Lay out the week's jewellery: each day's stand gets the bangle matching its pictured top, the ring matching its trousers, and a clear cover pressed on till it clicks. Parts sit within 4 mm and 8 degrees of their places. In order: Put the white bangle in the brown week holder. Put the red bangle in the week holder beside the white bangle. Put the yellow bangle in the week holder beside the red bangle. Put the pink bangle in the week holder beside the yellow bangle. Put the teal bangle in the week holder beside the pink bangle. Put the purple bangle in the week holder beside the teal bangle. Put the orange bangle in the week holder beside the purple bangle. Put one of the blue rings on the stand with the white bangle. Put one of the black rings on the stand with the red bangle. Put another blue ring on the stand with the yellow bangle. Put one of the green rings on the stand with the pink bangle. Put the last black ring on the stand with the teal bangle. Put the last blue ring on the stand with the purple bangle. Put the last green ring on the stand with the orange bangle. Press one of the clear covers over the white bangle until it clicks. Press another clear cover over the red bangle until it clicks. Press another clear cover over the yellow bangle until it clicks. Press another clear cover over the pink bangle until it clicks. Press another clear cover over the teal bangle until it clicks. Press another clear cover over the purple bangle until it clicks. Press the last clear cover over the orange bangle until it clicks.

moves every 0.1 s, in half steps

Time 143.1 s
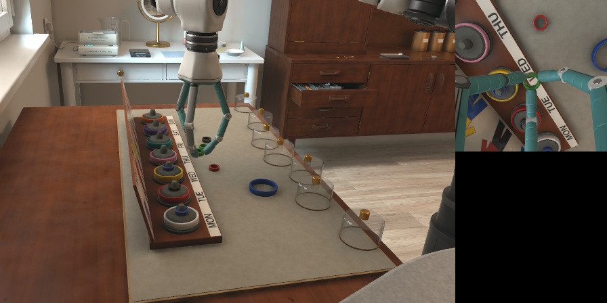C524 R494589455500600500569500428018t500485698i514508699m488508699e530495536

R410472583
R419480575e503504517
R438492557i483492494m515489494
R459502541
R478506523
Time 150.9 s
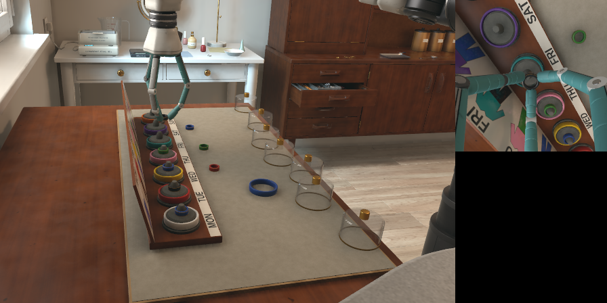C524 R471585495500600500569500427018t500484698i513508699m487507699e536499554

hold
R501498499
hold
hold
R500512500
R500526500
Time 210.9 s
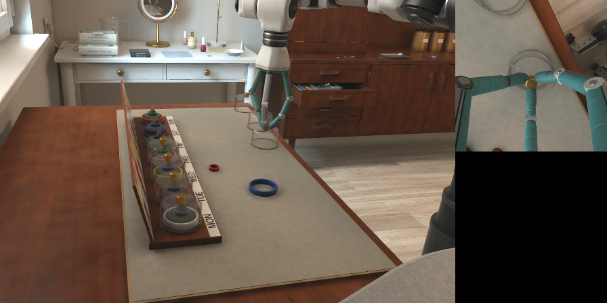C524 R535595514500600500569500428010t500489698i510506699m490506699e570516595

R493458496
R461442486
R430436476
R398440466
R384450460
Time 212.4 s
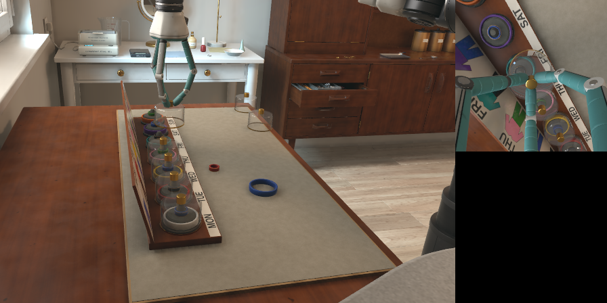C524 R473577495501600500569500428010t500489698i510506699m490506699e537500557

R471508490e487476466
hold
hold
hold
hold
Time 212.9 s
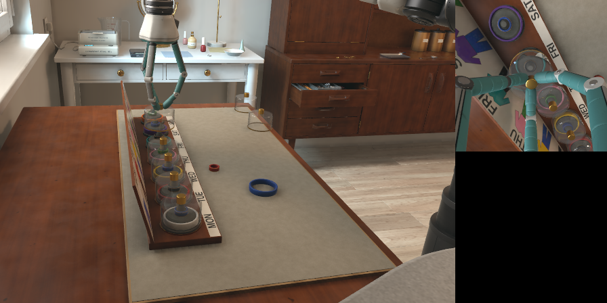C524 R469578494500600500569500428010t500489698i510506699m490506699e536496553

Rt500510497
R503506500
R501524499
R501540499
R501548499
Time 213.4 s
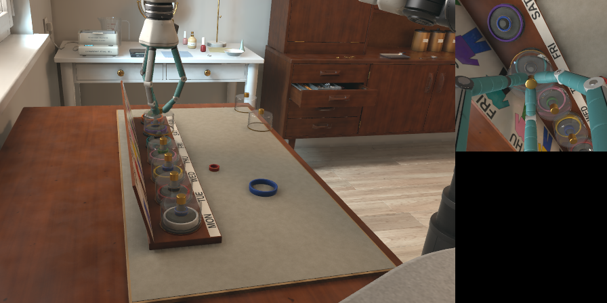C524 R469582494500600500569500428010t500489698i510505699m490506699e536498553

R504546498
R504538498
R504528498
R503520500
R503514500
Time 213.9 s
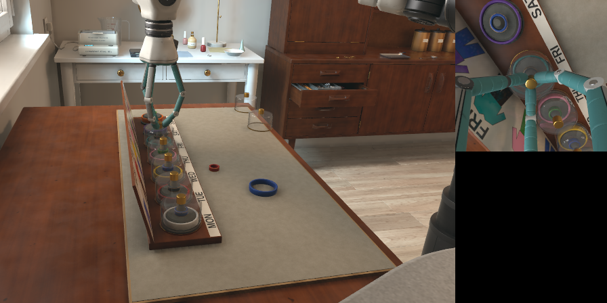C524 R469590494500600500569500428010t500489698i510505699m489506699e535501552

R503512500
R503512500
R503518500
R503522500
R503528500
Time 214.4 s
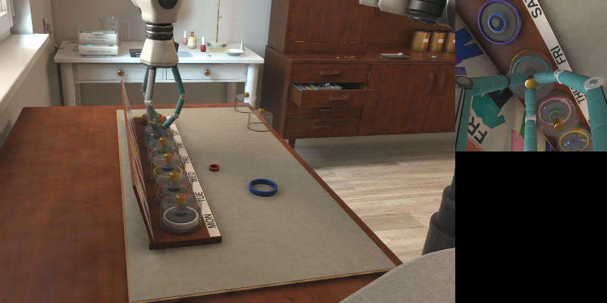C524 R469591493499600500569500428010t500488698i510505698m490505698e535501552

R503534500
R501536499
R501540499
hold
hold
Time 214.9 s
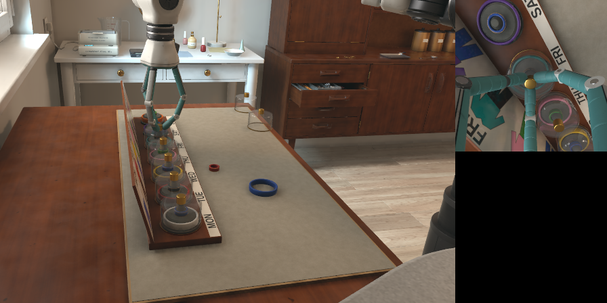C524 R469592493499600500569501428010t500488698i510504697m490505698e534502551

hold
R501518501
R501500501t500509497i488494496m512494496
R501496501t500503499i496498499m504498499
R503494500t500499500i501500500m499500500
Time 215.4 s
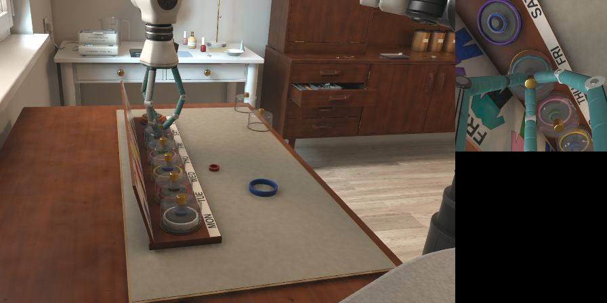C524 R469592493500600501569501428011t500488698i511505698m490505698e535502552

Rt500498500i501500500
Rt500498500i501500500m498500500
Rt500498500i501501500m498501500
Rt500495500i504503500m495503500
Rt500495501i505504501m494504501
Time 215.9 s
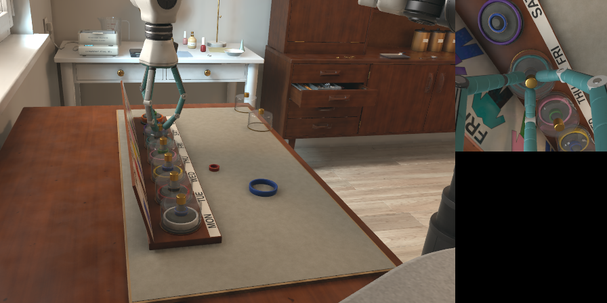C524 R469591493500600500569500428019t500484698i514507698m486507698e535501552

Rt500495501i505504501m495504501
Rt500497501m497503501
R504494501t500498501
R510480507
R522462515
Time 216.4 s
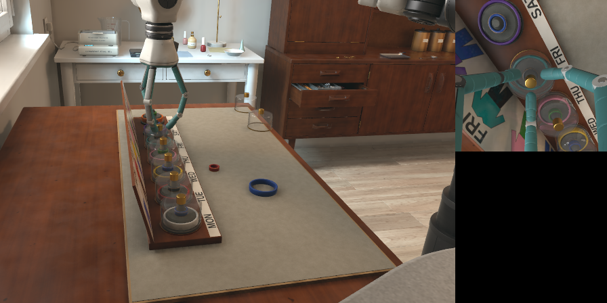C524 R469590494500600500569500428031t500478700i519510699m481511699e535501553

R548454536
R577458558e546492586
R599466576
R608474584
R612478585
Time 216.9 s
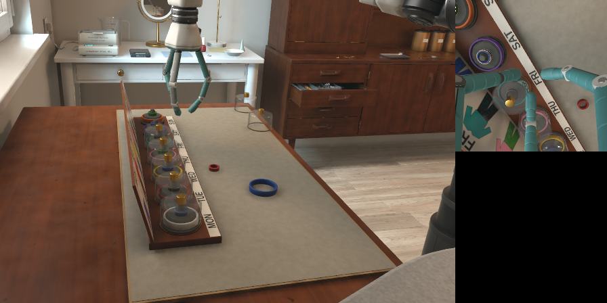C524 R483583505499600500569501428031t500478700i519510699m481511699e545500570

R614482586
R614484586
R614486586
R612488588
R612490588e610576575
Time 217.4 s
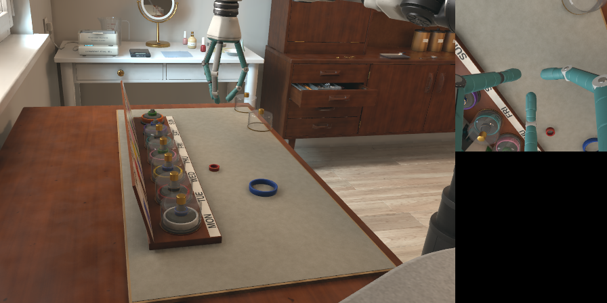C524 R506580524499600500569501428031t500478700i519511699m481511699e565511592

R614494586e613580567
R611498584e617582557
R603502577
R590504567e605544537
R570510551e589520531
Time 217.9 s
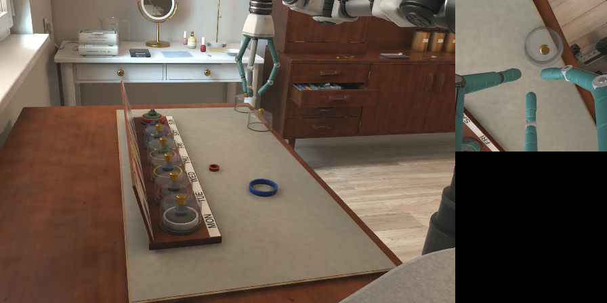C524 R526580539499600500569501428031t500478700i519511699m481511699e589527603

R548512536e564498522
R528508520e537492513
hold
R506500503
hold
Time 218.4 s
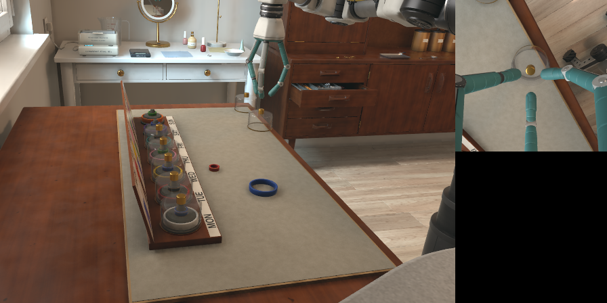C524 R534582546500600500569501428031t500478700i519511699m481511699e597526606

hold
hold
R501522499
R500546500
R501560501
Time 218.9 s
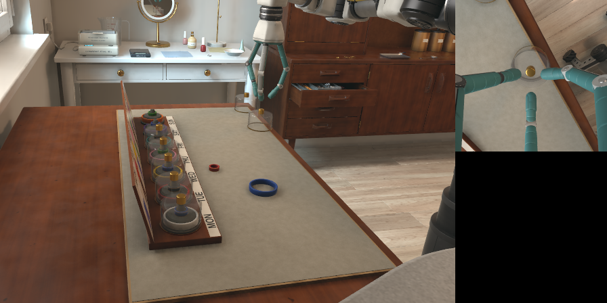C524 R534585546500600500569500428031t500478700i519511699m481511699e597526606

R501556501t500503500i499500501m502499501e510504501
R503544500t500503499i497499499m503498499e510510501
R501530499t500508497i491495497m509495497
R501516499t500501500i499500500m501499500
Rt500504499i496497499m505497499
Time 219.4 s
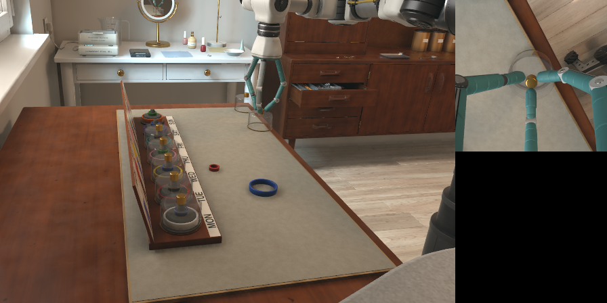C524 R534594546500600500569500428018t500484698i513508697m487507698e598527607

Rt500497502i503502502m497502502
Rt500500501i500500501m500500501
R503498500t500502501i499499501m502499501
Rt500505500i497498500
Rt500505500i496498500m504498500
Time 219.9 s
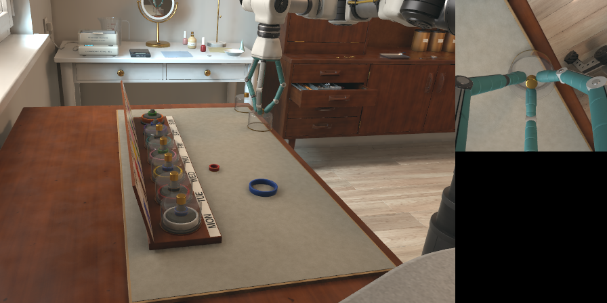C524 R534594546500600500569500428015t500487699i513507699m488507699e599527607

Ri497498500
Rt500503498i496498498m505497498
Rt500507497i491495496m510494496
Rt500511496i486492494m515491494
R501494499m515492494
R500478497i486492494
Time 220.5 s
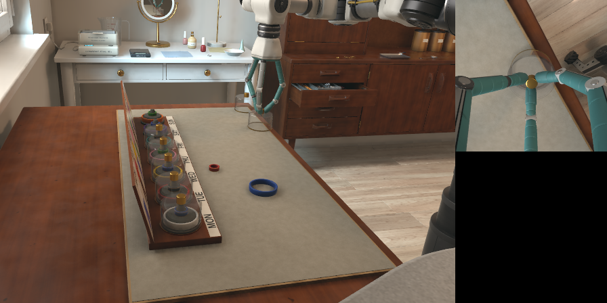C524 R534594546500600500569500428011t500489698i511506699m490506699e599527607

R494460495
R467446483
R437440468t500510496i485492494
R408444455m515491493
R392452449i485491494
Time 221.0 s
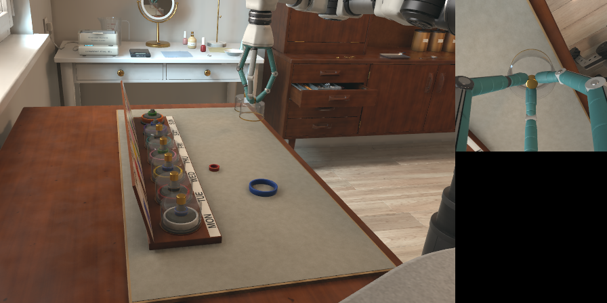C524 R527586543500600500569500428010t500489698i511506698m490506699e588522604

R386460446m516491493
R382466445
R379470442
R379474442
R379478442e402458423
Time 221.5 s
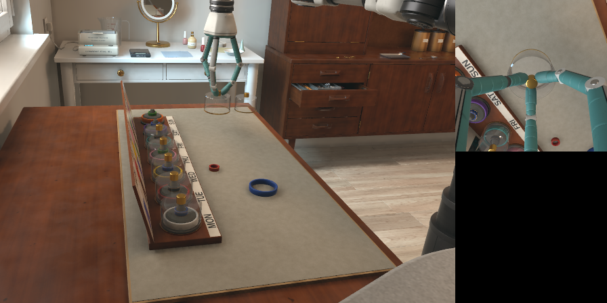C524 R500579531501600500569500428010t500489698i511506698m490505699e565512591

R379480442e409458418
R379484442e412460410
R382488445e416462405
R392494449
R405498455
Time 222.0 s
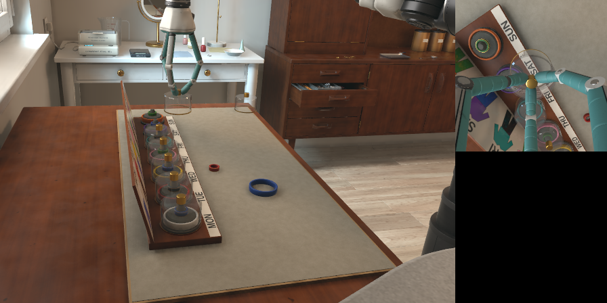C524 R474577519501600500569500428010t500489698i511506698m490505699e546504572

R429502467
R452508478
R474508487
hold
hold
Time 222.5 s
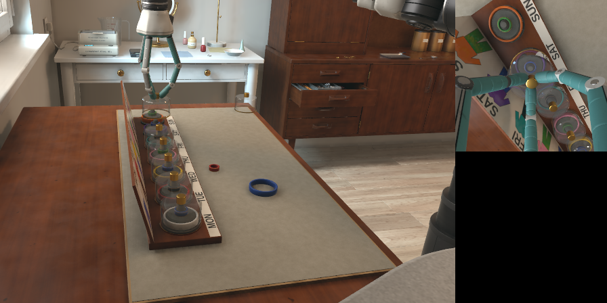C524 R464578515500600500569500428010t500489698i511506698m490505699e540503562

hold
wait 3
R506496500
R506494500
hold
R504494498
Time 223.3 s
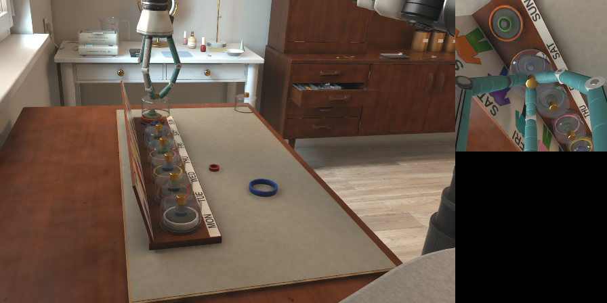C524 R464578515500600500569500428010t500489698i511506698m490505699e540503563

hold
hold
R503516497e497496492
R501534496e494504489
R500548494
R501552496
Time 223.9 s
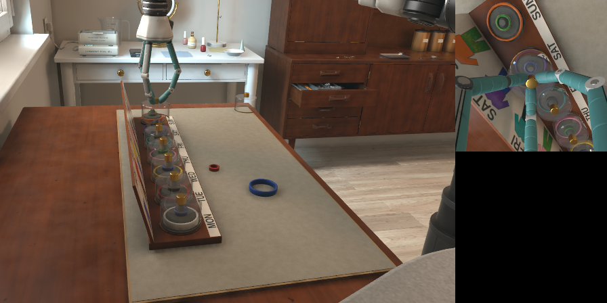C524 R464583514500600500569500428010t500489698i511506698m490505699e539503562

R500544497
R503532500
R503522500
R503516500
R503514500
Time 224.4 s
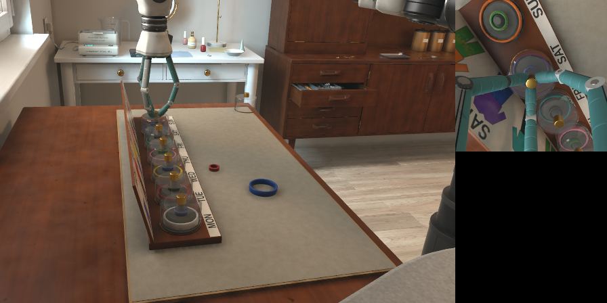C524 R463590514500600500569500428010t500489698i511506698m490505699e539505561

R504512498
R503514497t500510497i484492494m515493494
R503518497
R501524499
R501530499t500512496m515492494
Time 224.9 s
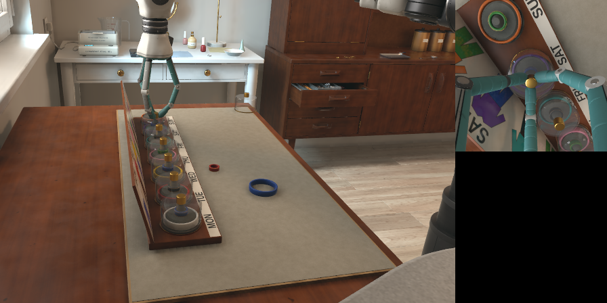C524 R463591514499600500569501428010t500488698i511505698m491505698e539506561

R501534499
R501538499
R501538499
R501538499
hold
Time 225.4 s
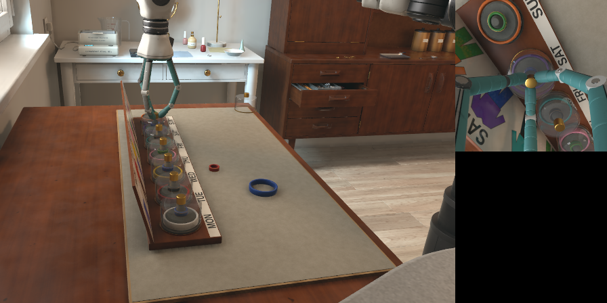C524 R463592514499600500569501428010t500488697i512505697m491504697e538506560

hold
R501516499
R501498499t500509498i488495497m511494497
R501494499t500503499i496498499m504498499
Rt500499500i501500500m499500500
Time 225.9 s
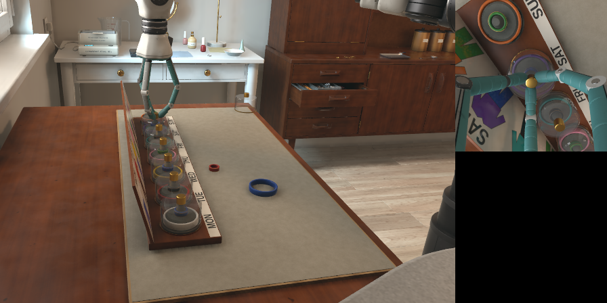C524 R463591514500600501569500428011t500488698i512505698m491505698e538506561

Rt500498500
Rt500498500i501500500m498500500
Rt500498500i501501500m497501500
Rt500495500i504503500m494504500
Rt500494501i505505501m493505501
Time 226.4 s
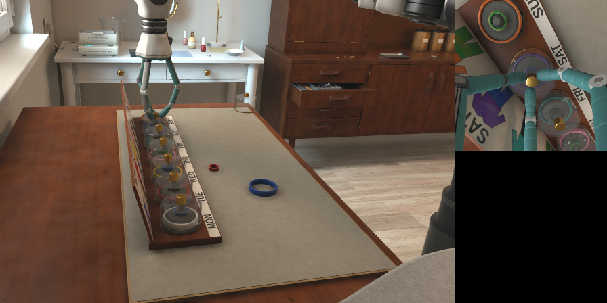C524 R463591514500600500569500428019t500484698i516507698m487506698e539506561

Rt500495501m494504501
Rt500497501m496503501
R504494501t500498501i501501501
R510478507
R519462518t500499500
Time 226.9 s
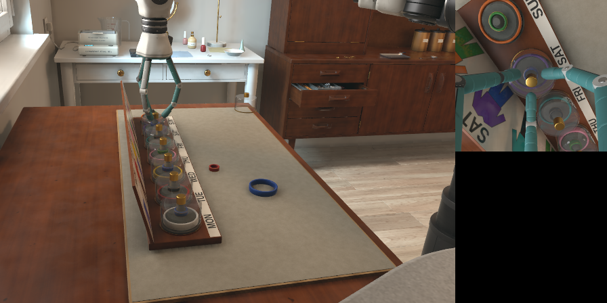C524 R463591514500600500569500428032t500478700i520511699m481511699e539506562

R543456542
R566460570
R584468592
R591474601
R594478604
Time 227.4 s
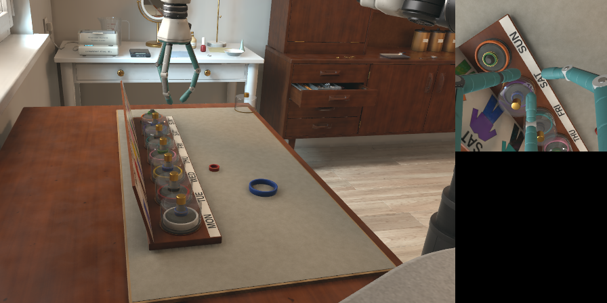C524 R474584526499600500569501428032t500477699i520511700m481511699e551506578

R594482604
R596484605
R596486605
R596486605e603548566
R596488605e604552558
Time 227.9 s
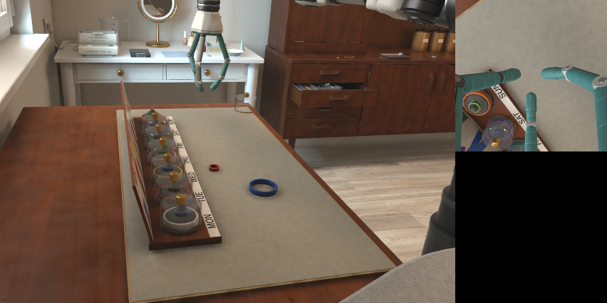C524 R495580550499600500569501428032t500477699i520511700m481511699e572514596

R594490604e604556550
R596494603e605552543
R596498603e609538538
R594500601e613512537
R587500594
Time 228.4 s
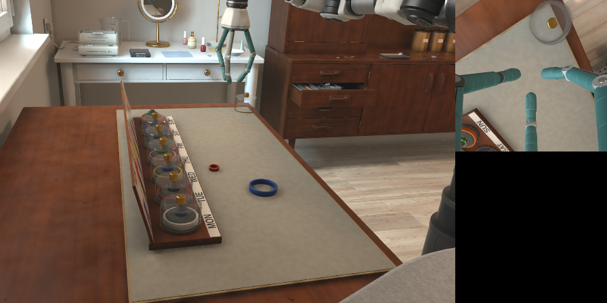C524 R512579570499600500569501428032t500477699i520511700m481511699e596524606

R577502585
R558508564
R541512544
R524510525
R513504512
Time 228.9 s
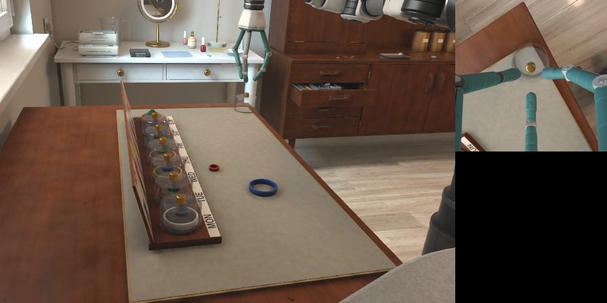C524 R525581585499600500569501428032t500477699i520511700m481511699e610524609

hold
hold
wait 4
R500498497
hold
hold
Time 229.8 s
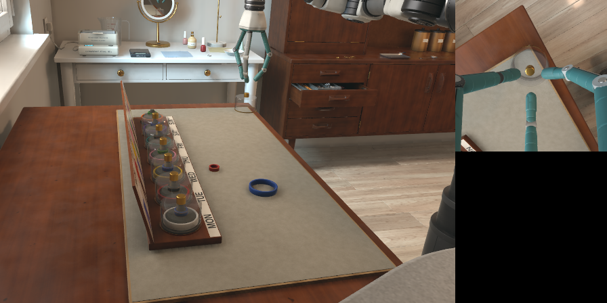C524 R525582586500600500569500428032t500477699i520511700m481511699e611524609

hold
hold
R501522499
R499544499
R499558499
R500556500t500502500i497499500m501499500
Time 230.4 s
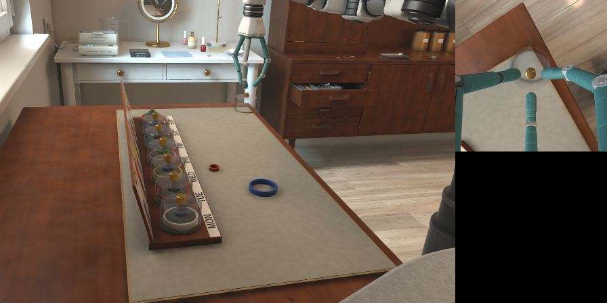C524 R525586585500600500569500428032t500477699i520511700m481511699e611524609

R501544499i497498499m502499500
R501530499t500506498i491495497m508495498
R501516499t500502500i499499500m502499500
Rt500503499i496498499m504498499
Rt500498502i503502502m498501502
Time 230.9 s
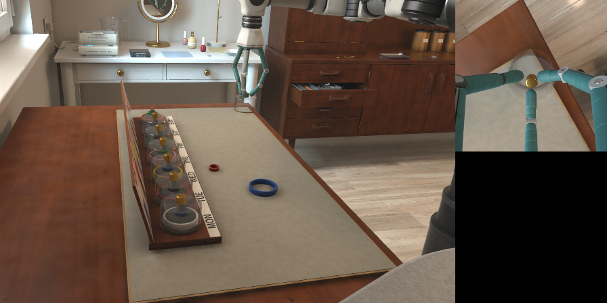C524 R525594585500600500569500428021t500482699i514508698m486508698e611524609

Rt500501500i497499500m502499500
Rt500506499i492496498m508495498
Rt500504500i497498500m503498500
Rt500503501i502501501m502499501
Rt500499500i499500500m501500500
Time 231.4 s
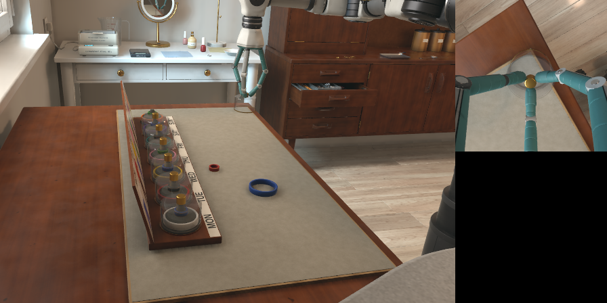C524 R525594586500600500569500428015t500485699i512507699m488506699e611524609

Rt500505498i492495497m508496497
Rt500507497i489493496m510494496
Rt500505498i492495497m507496497
R501494499t500506498i491495497m509496497
R500476497i490495496
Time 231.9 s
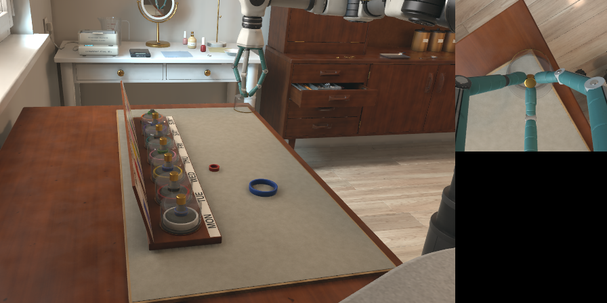C524 R525594586500600500569500428011t500486698i510506698m490505698e611524609

R493458490t500507498m509495496e483498498
R466442472e452492493
R437438450i490494496m510495496e416484488
R410444430i489494496e387474477
R398454419e374470468
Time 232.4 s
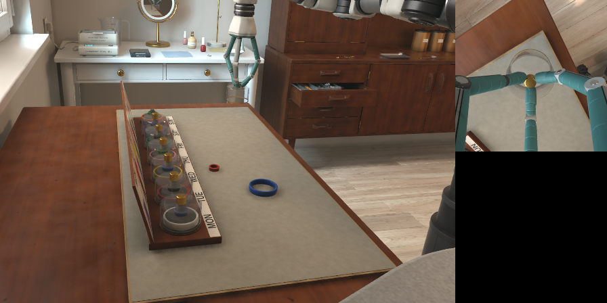C524 R516585579500600500569500428011t500487698i510506698m490505698e600522608

R394462415t500508498m511494496e371466459
R391466412t500508497i488493495e371464451
R388470412
R388474412t500508497m512494495
R388478412
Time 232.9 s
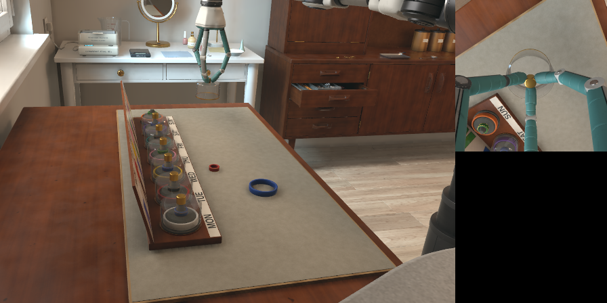C524 R495579563500600500569500428011t500487698i510506698m490505698e574514597

R389482411i487492495m513493495
R389486411t500509497
R391490412i486492494e395468402
R399494420m513493494e404472400
R410496430e422478405
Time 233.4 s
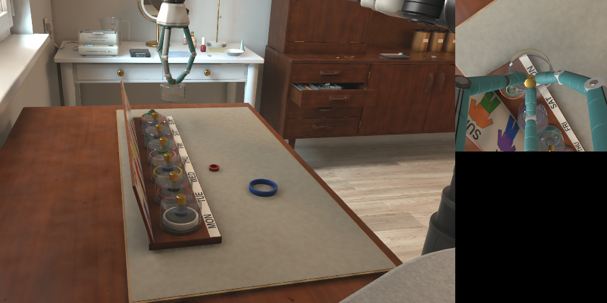C524 R469577543501600500569500428011t500487698i510506698m491505698e551507579

R433504446
R453510462
R477510478
hold
R500498497
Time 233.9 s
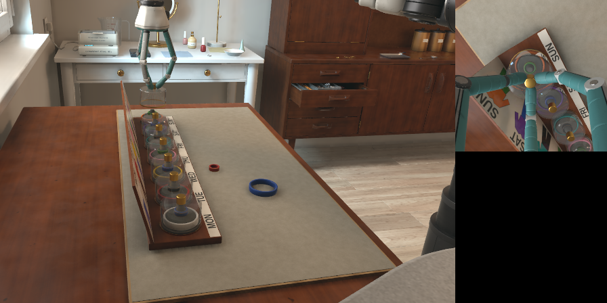C524 R459578536500600500569500428010t500487698i510506698m491505698e543506568

hold
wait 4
R506494500
hold
hold
hold
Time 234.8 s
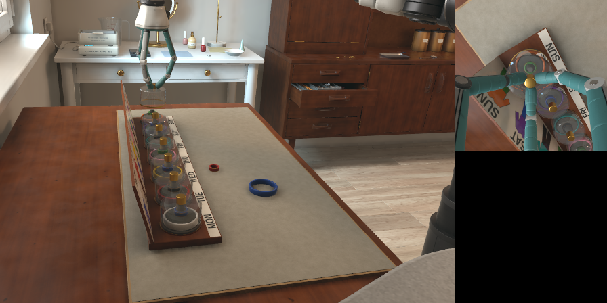C524 R459578536500600500569500428010t500487698i510506698m491505698e543506568

hold
R503516497
R503534494
R503548494
R503550494
R503542497
